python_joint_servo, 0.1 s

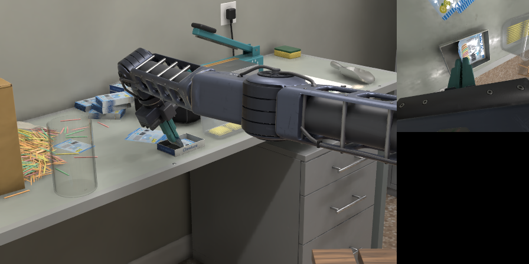R joints -54 92 -83 22 -121 -80 170, 968 557 43, 31 -31 -90, 63 -64 44, 2. Camera -643 416 648, 94 4 -35, 4 -100 -3
arm.servo_j([-0.937, 1.604, -1.456, 0.392, -2.114, -1.399, 2.962])
arm.gripper.move(0.002)

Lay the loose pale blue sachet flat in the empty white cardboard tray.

arm.servo_j([-0.943, 1.611, -1.464, 0.395, -2.120, -1.394, 2.968])
arm.gripper.move(0.003)
